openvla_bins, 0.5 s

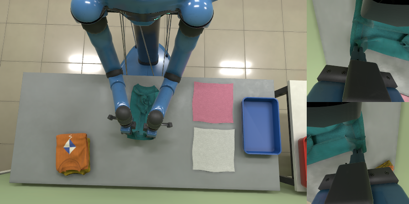R -134 168 1321, 4 50 86, -13 86 -50, 3. L -19 183 1318, -13 48 87, 10 -87 49, 4. Base. Camera 1452, 1 -17 -99

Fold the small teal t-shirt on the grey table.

133 87 120 100 132 127 3 132 87 120 102 117 129 5 128 128 128
